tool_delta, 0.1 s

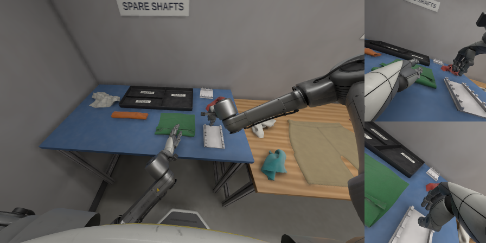R 171 546 488, 0 100 1, 9 -1 100, 26, tips 15 30 134, 25 72 135, 7 72 135, -12 72 132. L 20 595 376, 75 55 36, 30 19 -93, 39, tips 31 -105 101, 29 -155 105, 5 -165 110, -19 -156 105. Base. Head 5 48. Camera 629, 0 75 67, 100 0 0

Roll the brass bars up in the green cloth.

R500500500500500500499t500500500i500500500m500500500r500500500 L491501507500500500501t500500500i500500501m500500500r500501500 B500500500
